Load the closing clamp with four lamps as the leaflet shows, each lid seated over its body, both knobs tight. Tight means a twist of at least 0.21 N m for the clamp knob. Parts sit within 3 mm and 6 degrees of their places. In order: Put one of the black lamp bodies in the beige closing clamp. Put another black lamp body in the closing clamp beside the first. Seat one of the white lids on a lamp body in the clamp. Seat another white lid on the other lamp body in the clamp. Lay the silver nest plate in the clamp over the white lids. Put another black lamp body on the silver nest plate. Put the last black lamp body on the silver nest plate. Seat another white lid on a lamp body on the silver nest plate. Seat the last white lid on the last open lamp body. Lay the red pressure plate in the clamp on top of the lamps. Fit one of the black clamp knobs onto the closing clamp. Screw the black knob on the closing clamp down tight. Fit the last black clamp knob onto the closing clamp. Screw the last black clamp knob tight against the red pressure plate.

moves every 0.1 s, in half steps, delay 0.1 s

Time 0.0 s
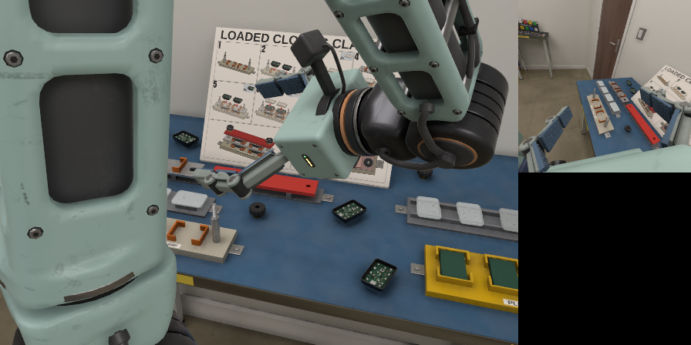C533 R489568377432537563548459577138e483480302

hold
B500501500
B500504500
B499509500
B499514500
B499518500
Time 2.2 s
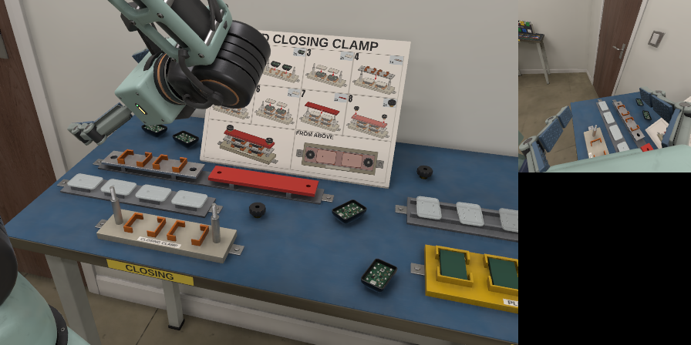C533 R441568408431538562548459578138e435480332

B499520500
B499515500
B499511500
B500507500
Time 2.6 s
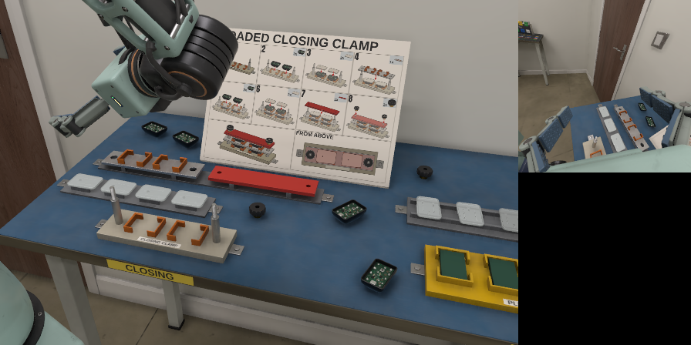C533 R433568413431538562548459578138e427480337

hold
hold
hold
hold
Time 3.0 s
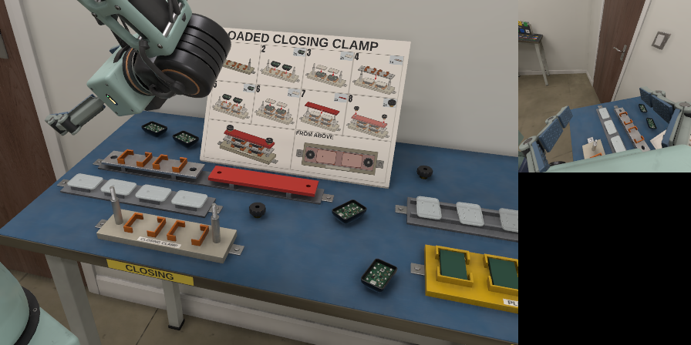C533 R432568414431538562548459578138e426480338

hold
R506506508494498500460
R512516518488496499460
R521528537478494498460
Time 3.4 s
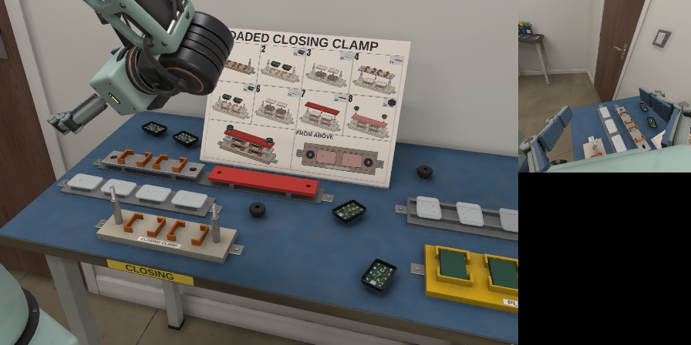C533 R433569415431540560547461579133e427480339

R527540553468494497460
R529554575460494493460
R528562593456496488460
R519562603459498484472
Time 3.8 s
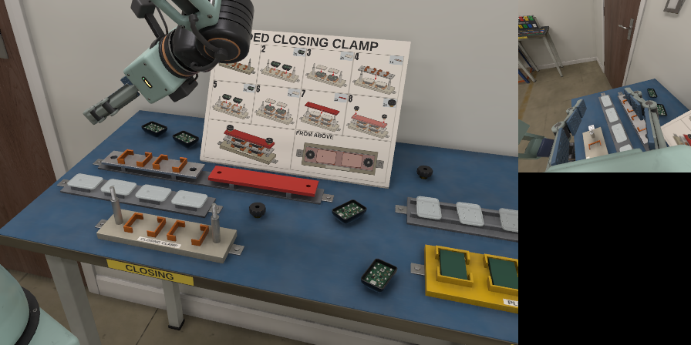C533 R438577426429553547542478588086e436483349

R510558605465502484500
R505556607472506482500
R500554610476506481500
R494552610479508479500
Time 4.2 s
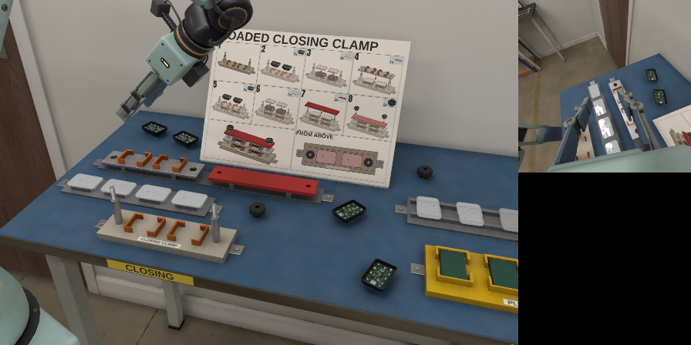C533 R441592452438573527540501592058e444491369

R490550609483510481500
R486548610488512482500
R484546610491512481500
R480546609495512482500
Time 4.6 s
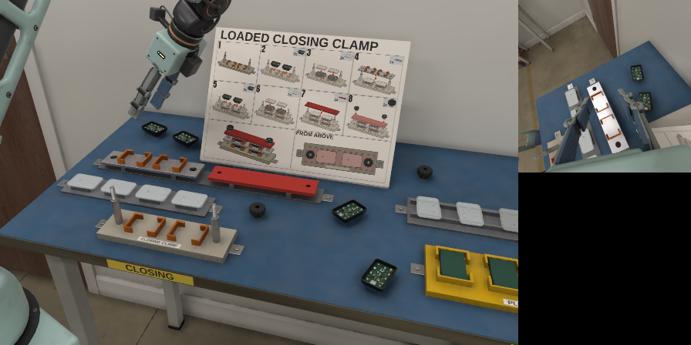C533 R438603476450584519546507588058e443503388

R476546608497514482500
R477550604500514484500
R478552594502512486500
R482550570503510490500
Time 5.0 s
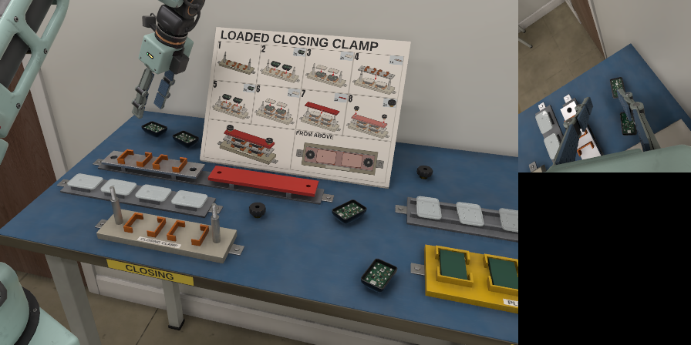C533 R433614499462590520554504584058e437518404

R489548547504508493500
R495534524
R499522510
R501512502
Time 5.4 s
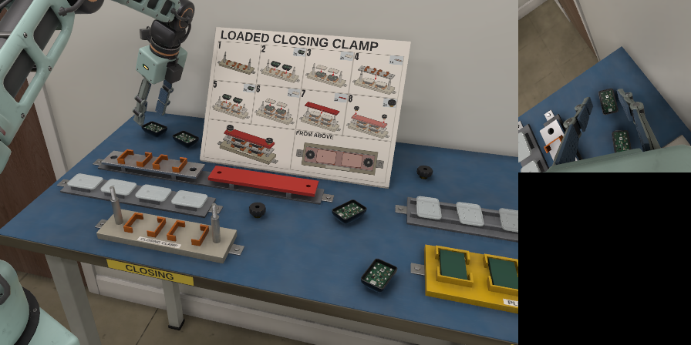C533 R431623508467592523558501581058e433528412

hold
hold
hold
R504506499
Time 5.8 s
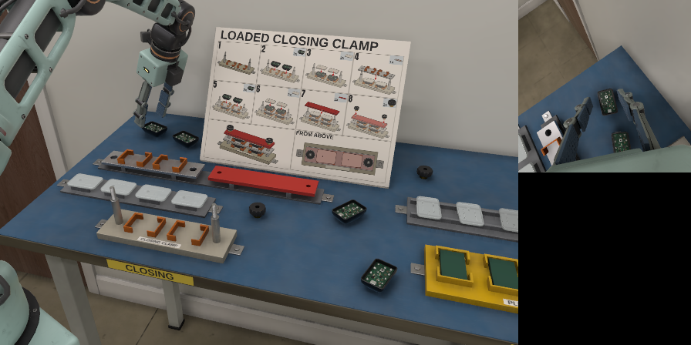C533 R431624508467592523558500581058e433529412

R506514500500502500500
R506524500
R502530501
R500526500
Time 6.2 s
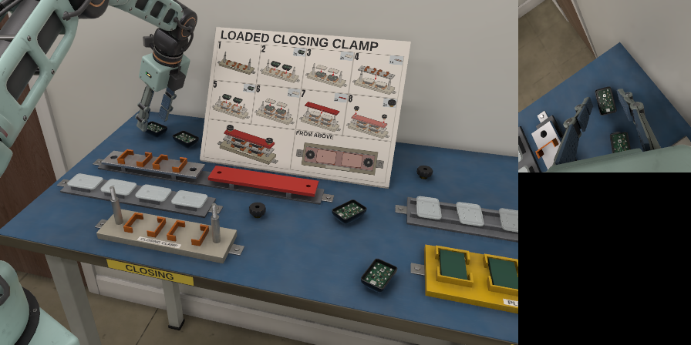C533 R432628508467592523559500581058e434530413

R500516500500500500473
R500508500
hold
hold
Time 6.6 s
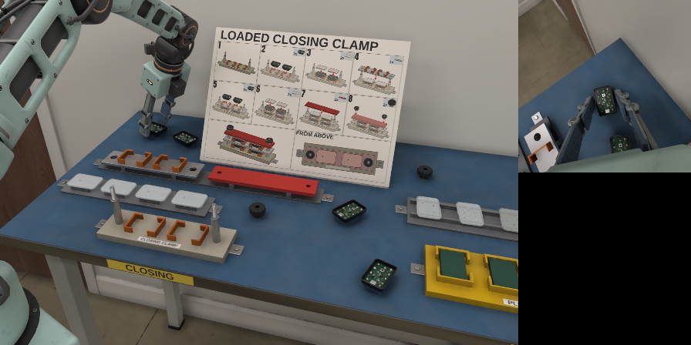C533 R432631508467592523559501581041e435532413

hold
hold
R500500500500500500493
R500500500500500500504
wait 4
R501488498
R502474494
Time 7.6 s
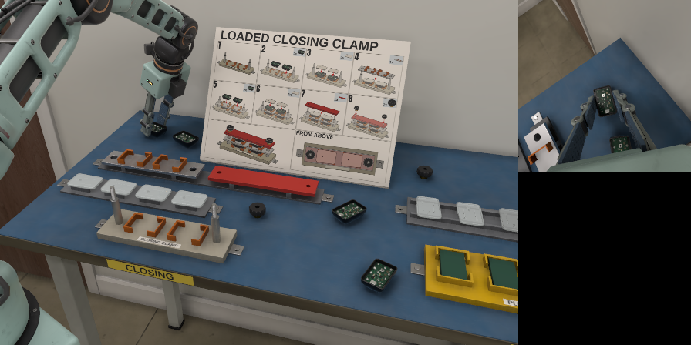C533 R432631508467592523559501581038e434532414

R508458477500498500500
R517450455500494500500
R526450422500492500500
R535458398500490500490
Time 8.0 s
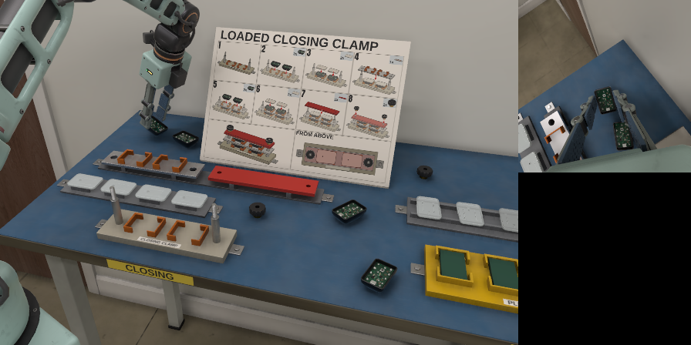C533 R434622501467591523557500582039e435524409

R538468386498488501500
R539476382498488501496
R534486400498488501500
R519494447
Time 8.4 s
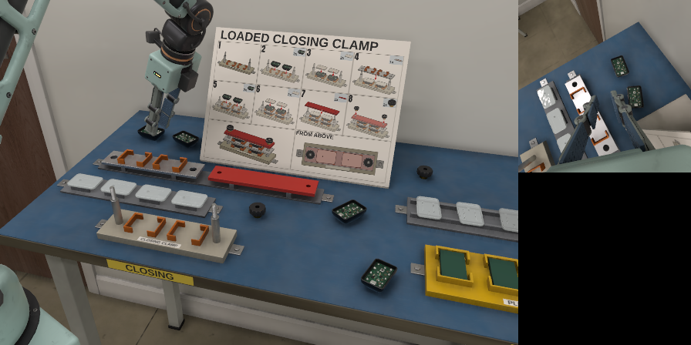C533 R443615476465591521550499586031e439506394

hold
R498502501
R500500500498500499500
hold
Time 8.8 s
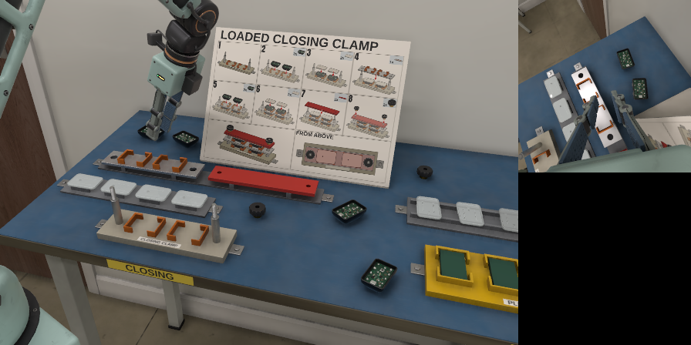C533 R444615472464591520548500588031e440503390

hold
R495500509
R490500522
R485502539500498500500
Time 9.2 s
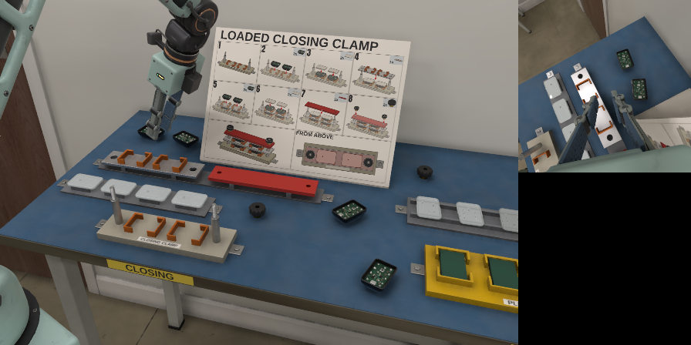C533 R443615474464591519548500587031e440504391

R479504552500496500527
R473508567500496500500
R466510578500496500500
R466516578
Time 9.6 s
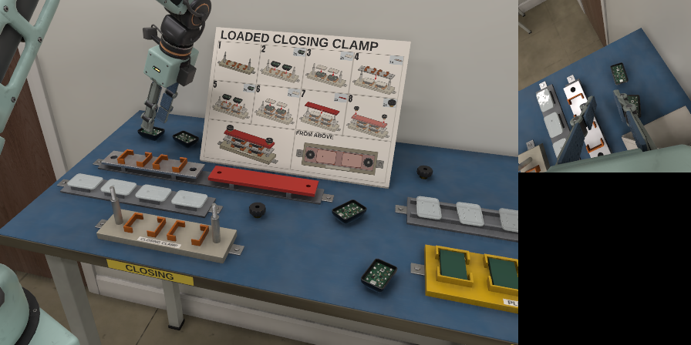C533 R439616484464591518546501589041e439511398

R469520572502498501500
R477524558502498501500
R482528543502498501500
R491524524
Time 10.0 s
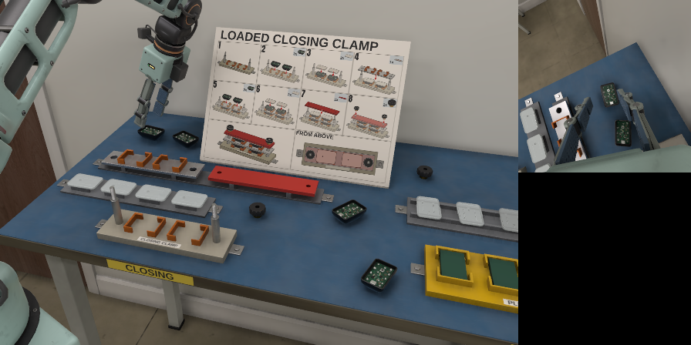C533 R433620500463592517544501590058e436524409

R495518511
hold
R500502500
R500500500
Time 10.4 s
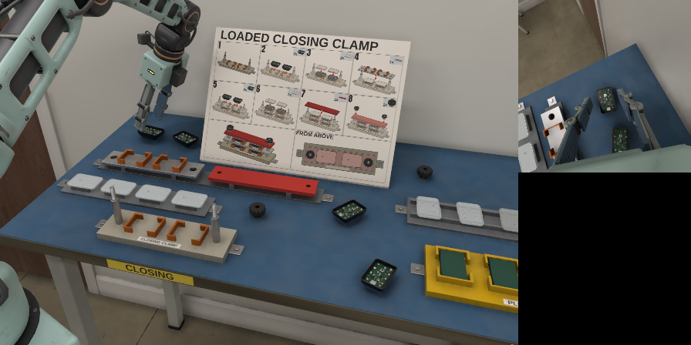C533 R431624503463591517544501590058e436529411

hold
hold
R500508500500498500500
R498516499
R498526499
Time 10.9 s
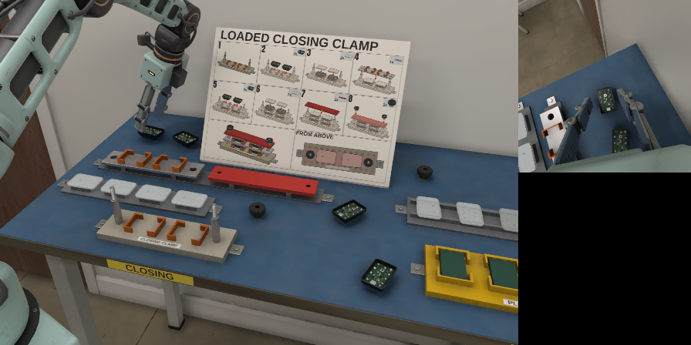C533 R431625503463591517543501590058e436529412

R498530499
R500526500
R500516500501500498473
R500508500
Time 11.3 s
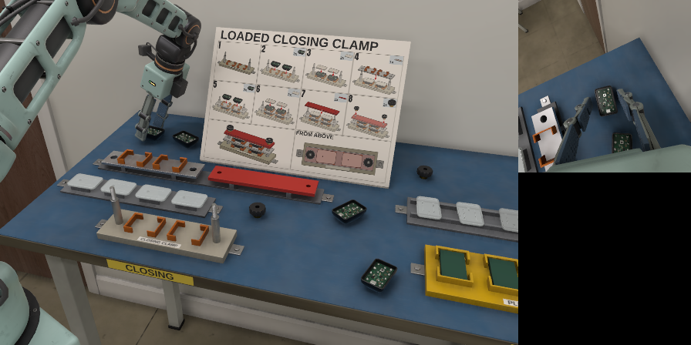C533 R431631503463591517543501590058e437532413

R500504500500500500500
hold
hold
hold
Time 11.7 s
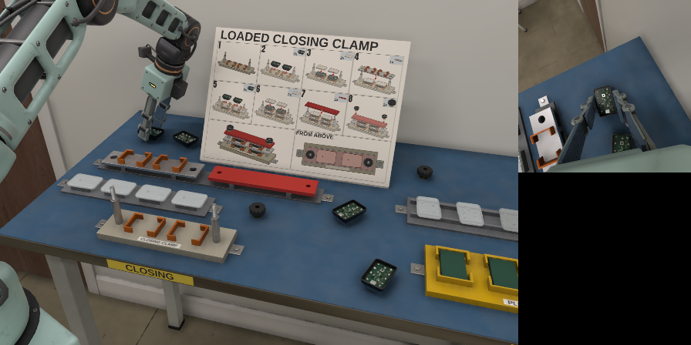C533 R431632503463591517543501590037e437532413

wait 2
R500488500
R501474496
R508458479
R516452459500498500500
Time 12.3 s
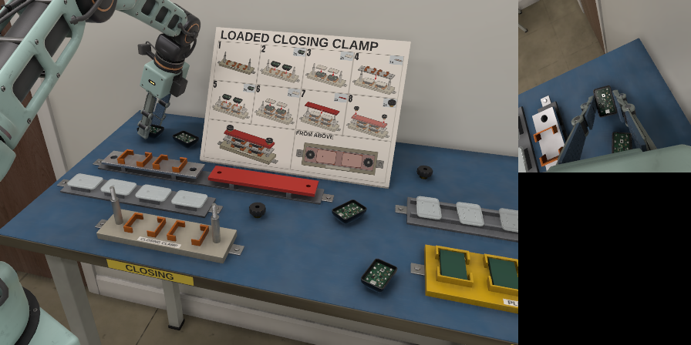C533 R431629503463591517543500590037e436530412

R524454436500496500500
R531462417498494499500
R535468406498494501500
R536476402498494501500
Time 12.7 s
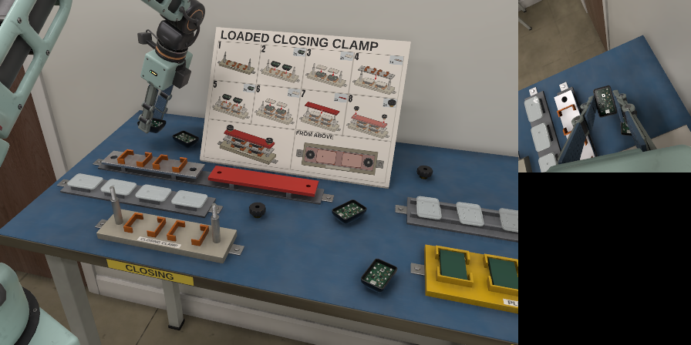C533 R436619490463591517541500591037e438516403

R536482402498494501500
R536486400498494499500
R538490401498494499500
R536494400498494499500
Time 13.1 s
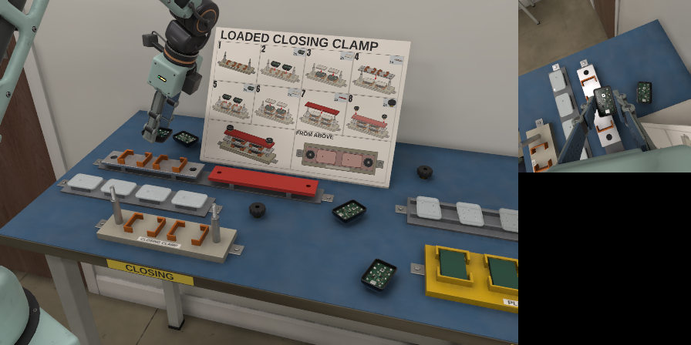C533 R444615468462591516538499593037e441503389

R539496399498494501500
R538498401498494501500
R538500401498494499500
R536502400498494499500
